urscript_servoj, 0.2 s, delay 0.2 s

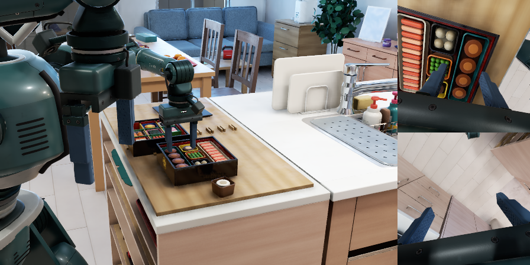R joints -21 135 45 97 -46 97 -143, 391 -273 360, 0 0 -100, 0 100 0, 110. L joints 86 91 -85 134 -90 90 -11, 298 352 103, 1 0 -100, -80 -60 -1, 58. Torso joints 381. Base. Camera 633 -742 590, -23 90 -37, 97 25 0
servoj([-0.3674, 2.3559, 0.7933, 1.7011, -0.8115, 1.7015, -2.5024]) # right
rq_move(0) # right
servoj([1.5072, 1.5959, -1.4883, 2.3392, -1.5629, 1.5791, -0.1901]) # left
rq_move(121) # left
set_torso([0.381])
set_base([0.000, 0.000, 0.0000])

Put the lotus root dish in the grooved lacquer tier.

servoj([-0.3671, 2.3552, 0.7929, 1.7019, -0.8117, 1.7011, -2.5024]) # right
servoj([1.5492, 1.1723, -1.5354, 2.0380, -1.5768, 1.5882, 0.0633]) # left
